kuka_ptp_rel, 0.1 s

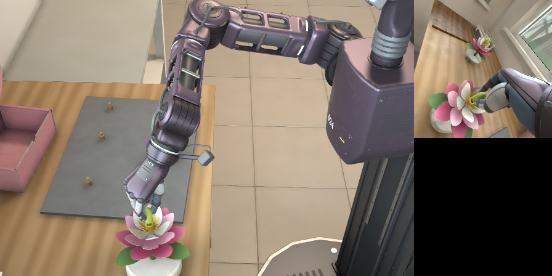R joints 106 13 -106 89 74 -51 52, 550 100 180, 4 0 -100, 83 56 3, 5, tips 13 28 104, 13 53 105, 5 38 54, -9 35 48, -18 35 44. Torso joints 594. Base. Camera 592 783 1003, -17 -71 -68, -97 22 0

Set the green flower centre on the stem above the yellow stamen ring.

PTP_REL {A1 0.24, A2 -0.14, A3 -0.99, A4 0.10, A5 -0.07, A6 0.85, A7 0.54}
GRIP(0.0)
